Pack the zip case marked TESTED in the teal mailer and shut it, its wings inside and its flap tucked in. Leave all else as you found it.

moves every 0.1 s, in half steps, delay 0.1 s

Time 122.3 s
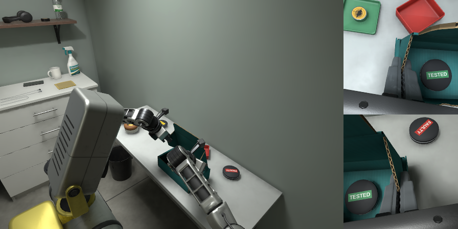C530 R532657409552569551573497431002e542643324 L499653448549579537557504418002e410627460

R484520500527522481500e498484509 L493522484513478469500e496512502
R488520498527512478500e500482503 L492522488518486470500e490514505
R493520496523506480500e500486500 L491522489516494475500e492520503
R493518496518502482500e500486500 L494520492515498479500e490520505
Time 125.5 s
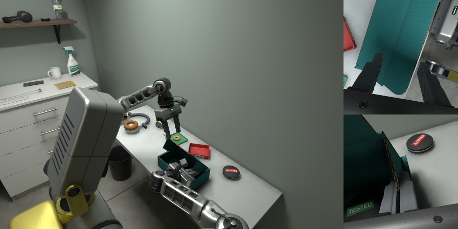C530 R529663409572538558562503421002e541638327 L504631430522594475430497429052e430617451

L536516513496512502500
L522512508500506500500
L510506503500502500500
hold
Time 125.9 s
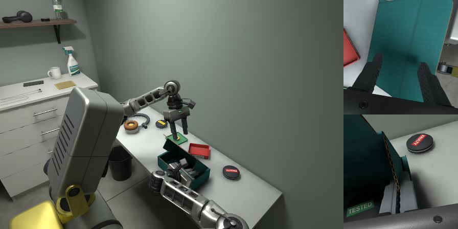C530 R529663409572538558562503421002e541638327 L511634432518594471424495435052e438618447

L502500501
hold
hold
L497504497
L492510494500502500500
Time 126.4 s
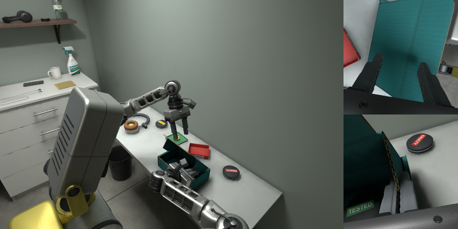C530 R529663409572538558562503421002e541638327 L511634432518594471424494435052e438618447

L486518488
L483526486
L485534487501500498500
L489542491503500497500
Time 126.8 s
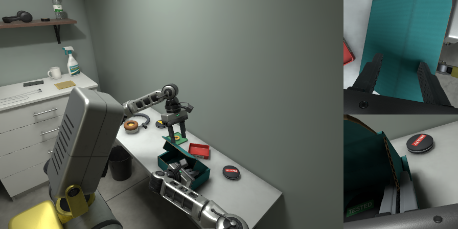C530 R529663408572537559562503422002e541638327 L508638430519594470424495436052e435620449

L498546499506500492500
L506546505513500488500
L512540510518500482500
L515534513519500477500
